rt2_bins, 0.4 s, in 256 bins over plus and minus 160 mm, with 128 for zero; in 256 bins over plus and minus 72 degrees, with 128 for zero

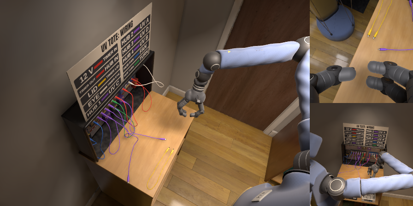R 613 -287 181, -15 34 -93, 77 63 11, 19, tips 0 -21 159, 15 20 160, -15 20 160. Base. Camera 311 341 1132, 41 -45 -79, -68 -73 7

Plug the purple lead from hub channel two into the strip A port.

0 136 151 104 122 122 162 224 128 128 128 128 128 128 128 128 128 128 128 128
